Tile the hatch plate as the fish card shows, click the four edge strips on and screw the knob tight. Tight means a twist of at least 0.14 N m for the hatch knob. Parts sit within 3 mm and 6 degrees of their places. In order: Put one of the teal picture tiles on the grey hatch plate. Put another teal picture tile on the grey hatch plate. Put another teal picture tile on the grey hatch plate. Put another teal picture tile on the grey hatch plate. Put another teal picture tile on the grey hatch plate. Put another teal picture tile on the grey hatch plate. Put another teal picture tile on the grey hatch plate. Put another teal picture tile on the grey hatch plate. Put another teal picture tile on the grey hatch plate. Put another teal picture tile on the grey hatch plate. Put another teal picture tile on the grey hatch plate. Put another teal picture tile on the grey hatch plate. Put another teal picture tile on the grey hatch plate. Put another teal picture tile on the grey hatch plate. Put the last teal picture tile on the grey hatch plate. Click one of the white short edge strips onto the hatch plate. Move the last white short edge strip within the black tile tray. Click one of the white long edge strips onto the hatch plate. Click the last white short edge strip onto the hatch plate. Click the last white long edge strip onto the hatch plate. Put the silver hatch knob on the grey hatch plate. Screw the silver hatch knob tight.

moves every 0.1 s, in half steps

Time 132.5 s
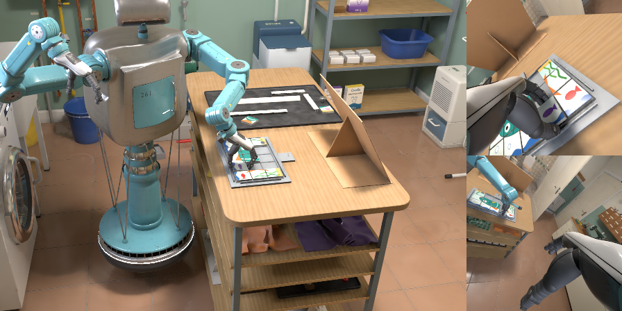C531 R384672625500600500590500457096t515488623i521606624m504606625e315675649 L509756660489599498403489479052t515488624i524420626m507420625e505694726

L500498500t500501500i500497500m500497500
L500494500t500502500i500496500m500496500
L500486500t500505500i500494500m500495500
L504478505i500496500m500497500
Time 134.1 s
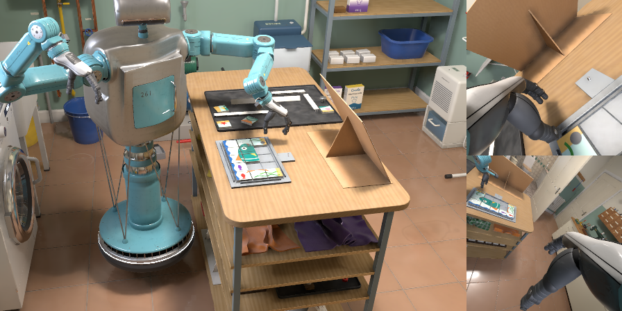C531 R384672625500600500590500457096t515488623i521606624m504606625e315675649 L547747714494600499402493480064t515493625i524414626m507414625e532686782

L582500606500500497500e493496608
L584500605500500497500e486498601
L584500605500500497500e480496593
L587502605502500496500
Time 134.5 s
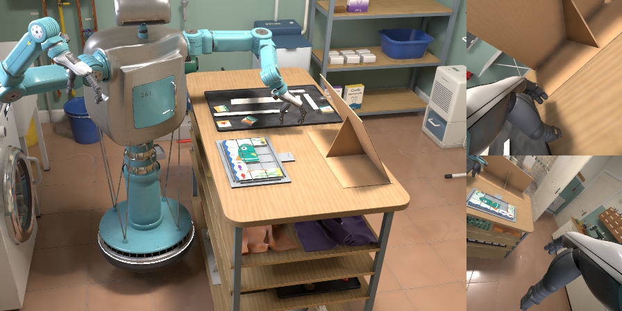C531 R384672625500600500590500457096t515488623i521606624m504606625e315675649 L564747736495600499402495480064t515493625i524414626m507414625e530685803

L588504604
L589504601500500497500
L590504600499500496500
L590506600
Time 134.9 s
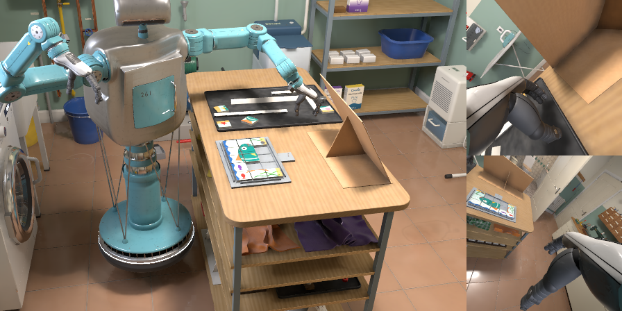C531 R384672625500600500590500457096t515488623i521606624m504606625e315675649 L583748758497600499402497480064t515493625i524414626m507414625e525685816

L591508597502500496500
L590510593
L579512581499500496500
L564512565499498496500
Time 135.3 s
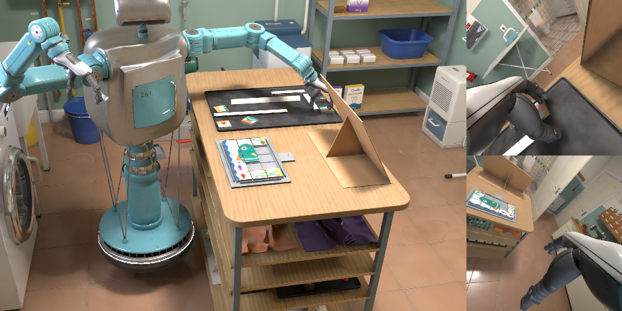C531 R384672625500600500590500457096t515488623i521606624m504606625e315675649 L601750777499600500402499480064t515493625i524414626m507414625e523686820

L545514544
L528514524
L513510510
hold
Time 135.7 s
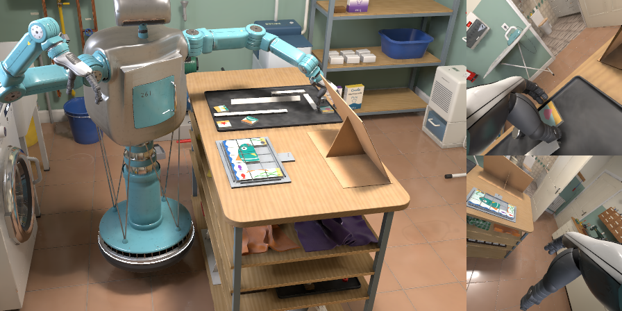C531 R384672625500600500590500457096t515488623i521606624m504606625e315675649 L608753784500600500402500479064t515493625i524414626m507414625e524687818

hold
hold
L498508501502500496500
L496514501501502492500
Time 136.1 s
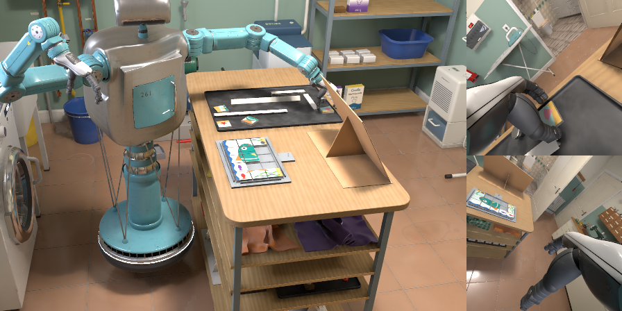C531 R384672625500600500590500457096t515488623i521606624m504606625e315675649 L608754784502600501402502479064t515493625i524414626m507414625e524687818

L494516502501502492500
L495512504501500494500
L498508507
L498504511
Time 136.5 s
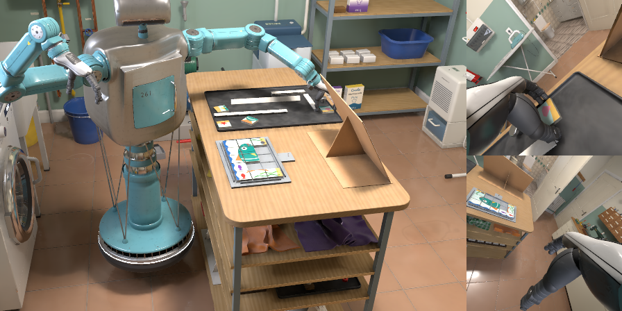C531 R384672625500600500590500457096t515488623i521606624m504606625e315675649 L607756785505600501402505480064t515493625i524414626m507414625e523687820

L498500517
L497500520
L496500515i499500500
L497500510
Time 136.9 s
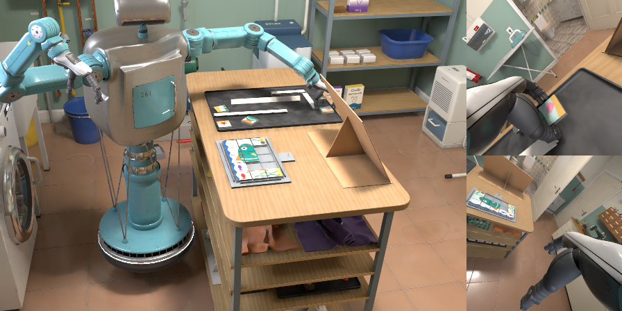C531 R384672625500600500590500457096t515488623i521606624m504606625e315675649 L606756788505600501402505480064t515493625i524414625m507414625e522687822

hold
L502500499500500503500
L504500495499500506500
L504500492498500507500
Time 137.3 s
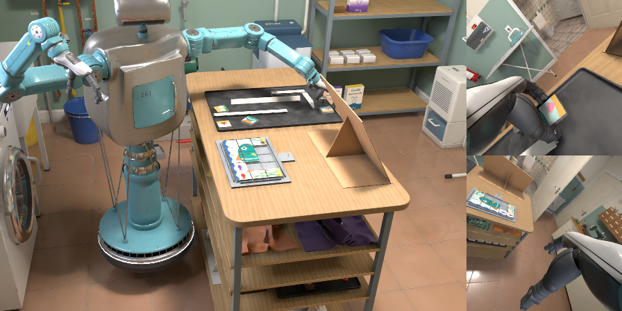C531 R384672625500600500590500457096t515488623i521606624m504606625e315675649 L607756788503600501402503480064t515493624i523414625m507414625e522687822

L502502493i501500500
L499504496500500503500
L493504498500500503500
L488504497i501501500
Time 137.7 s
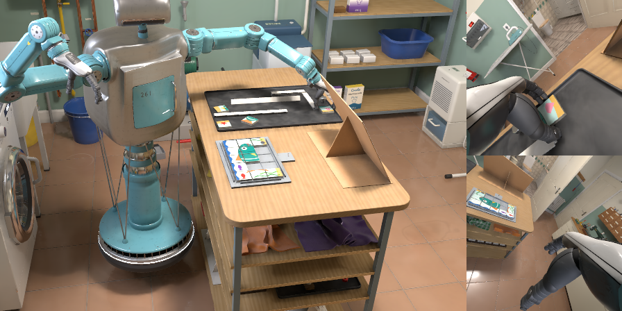C531 R384672625500600500590500457096t515488623i521606624m504606625e315675649 L606756787501600500402501479065t515493624i524412625m507414625e523687821

L486504498
L486504498i500502500
Lm499501500
L497502500
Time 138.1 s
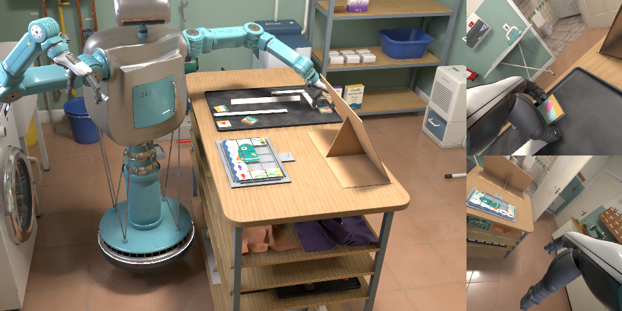C531 R384672625500600500590500457096t515488623i521606624m504606625e315675649 L604756786501600500402501480064t515493624i524414625m507413625e522687822

L501502502
L504502502
L504506502
L501510502i499500500
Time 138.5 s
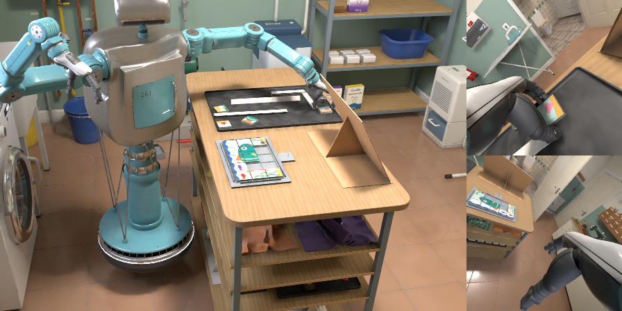C531 R384672625500600500590500457096t515488623i521606624m504606625e315675649 L605756787501600500402501480064t515493624i524414625m506414625e522687822

L500512500
L500510500
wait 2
Lt501500500m501500500
Li501500500
hold
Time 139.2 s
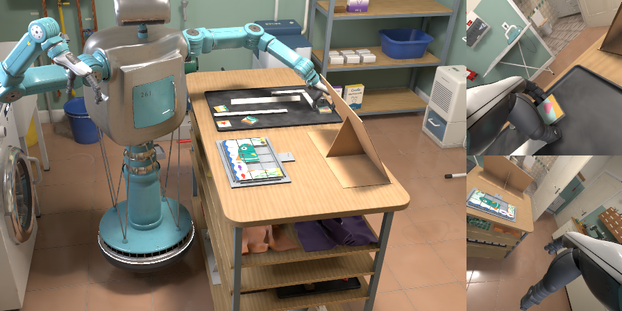C531 R384672625500600500590500457096t515488623i521606624m504606625e315675649 L605758787501600500402500480064t515493624i524414625m507414625e522687821

L502504499500502500500t500495500i500506500m500505500
L503506500t500489500i500505500m500510500
L503506500500502500500i500505500m500505500
L506508501t500495500i500505500m500505500
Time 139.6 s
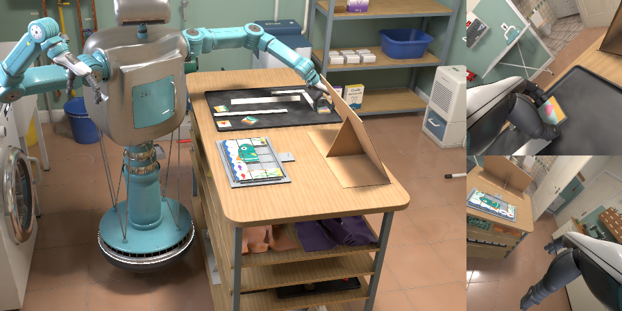C531 R384672625500600500590500457096t515488623i521606624m504606625e315675649 L605758787500600500402500481053t515489625i524420625m507421625e522687821

Lt500501500i500505500m499500500
L504508502502500499500t501497500i500501500m500501500
L503508500t501491500i500501500m500502500
L503506500t501487499i500503499m500504499
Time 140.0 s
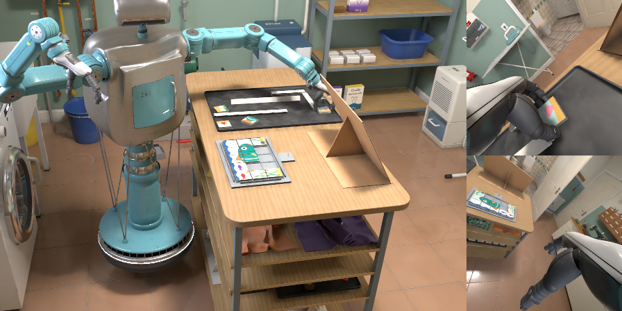C531 R384672625500600500590500457096t515488623i521606624m504606625e315675649 L605758787500600500402500481052t515490625i524422625m506422625e523688821

L505506496
L508506491t501488499i499504500m500505499
L509504488i499504500m500506499
L508502484t503488499
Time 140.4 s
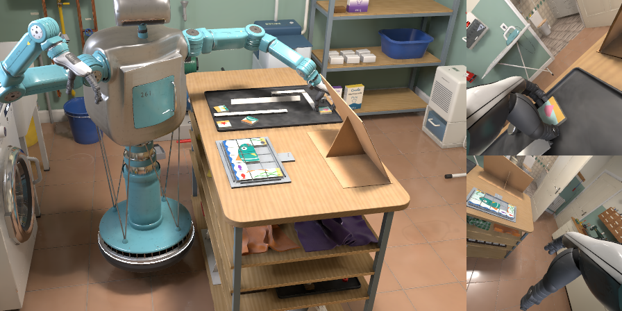C531 R384672625500600500590500457096t515488623i521606624m504606625e315675649 L607758785500600500402500481050t514488624i523423625m506423625e523688819

L505500484i500504500
L503496488
L501490492
L501480494
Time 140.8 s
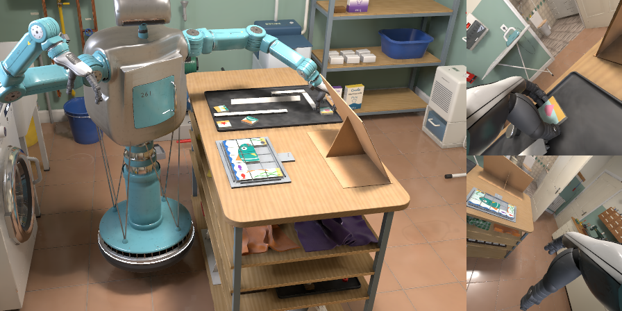C531 R384672625500600500590500457096t515488623i521606624m504606625e315675649 L607756783501600500402501481050t516488624i524422626m506423625e524688818

L496470495500496500500
L488458497500488497500
L471454492502472496500t499489499i500505499
L452458489502456493500
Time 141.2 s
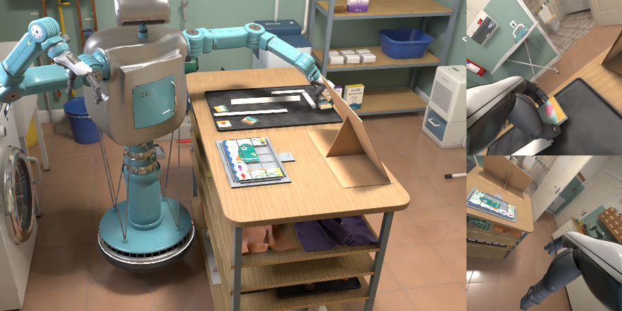C531 R384672625500600500590500457096t515488623i521606624m504606625e315675649 L603748782503600501405503468050t515488624i524423625m506423625e523686820

L442472489502448493500
L442484493504452495500
L452492493503462498500
L465496496503474498500
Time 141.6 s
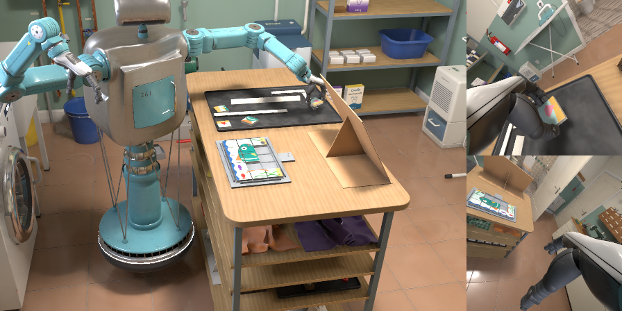C531 R384672625500600500590500457096t515488623i521606624m504606625e315675649 L592745780506600504420507440050t515488624i524423625m507423625e523686820

L479500498502484499500
hold
hold
L499500498
hold
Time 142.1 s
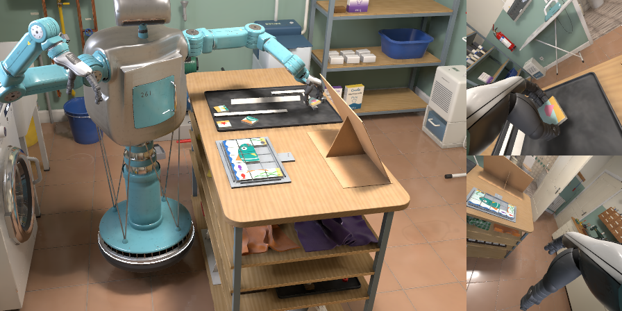C531 R384672625500600500590500457096t515488623i521606624m504606625e315675649 L590745780506600505423508437050t515488624i524423625m507423625e523686819

hold
B502497502
B505492504
B509487507
